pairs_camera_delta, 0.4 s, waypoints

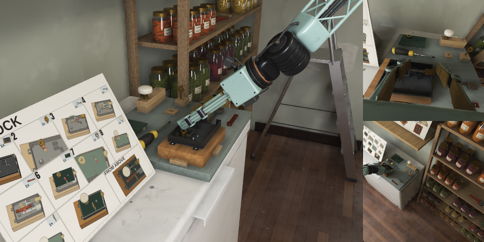R 33 -16 1104, -69 45 56, 41 -39 82, 95. Camera 559, 0 -90 -43

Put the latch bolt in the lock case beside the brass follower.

position x=+0 y=+1 z=+1 rotation rx=-0.2 ry=+0.1 rz=+0.1 grip=+15
